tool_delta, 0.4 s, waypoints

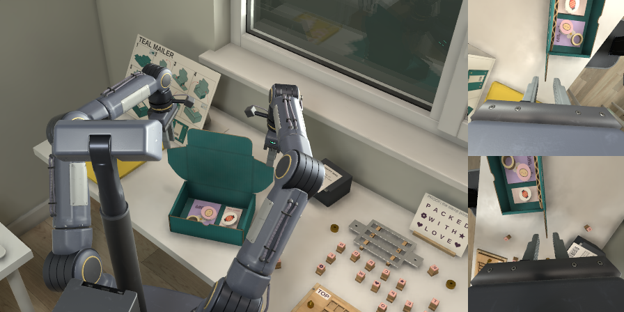R 110 1115 1242, -11 99 -1, 26 4 96, 26. L -198 1115 1324, 9 99 -6, -26 -4 -97, 28. Base. Camera 1343, 0 66 75, 100 0 0

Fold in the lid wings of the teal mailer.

R499501537499500499482 L500500538501501500479 B500500500
